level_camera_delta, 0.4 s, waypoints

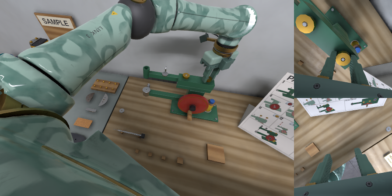R 492 279 29, 11 98 17, 81 1 -59, 49. L 255 364 389, 0 100 0, 94 0 35, 28. Base. Head 36 52. Camera 602, 0 79 61, 100 0 0

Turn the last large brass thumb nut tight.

R499500500 L499501499500605500472 B500500500
